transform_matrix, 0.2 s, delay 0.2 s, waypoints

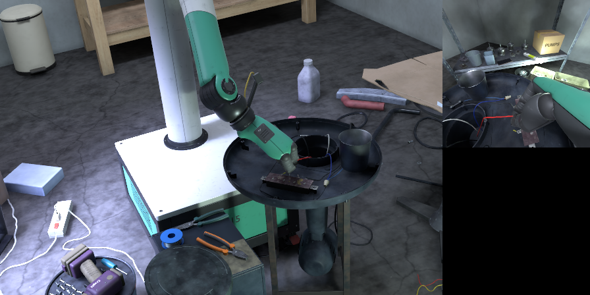R 486 82 504, -28 42 -87, 95 23 -19, 0, tips 21 51 154, 25 66 155, 9 55 83. Camera 1606 -486 1303, -81 29 -51, 39 91 -11
matrix: -0.115 0.954 -0.276 0.486 0.879 0.227 0.419 0.082 0.462 -0.194 -0.865 0.504; gripper: 0.000; thumb: 0.021 0.051 0.154; index: 0.025 0.066 0.155; middle: 0.009 0.055 0.083

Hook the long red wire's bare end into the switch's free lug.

matrix: -0.115 0.954 -0.275 0.486 0.880 0.226 0.418 0.082 0.462 -0.194 -0.865 0.502; thumb: 0.022 0.059 0.152; index: 0.026 0.060 0.153
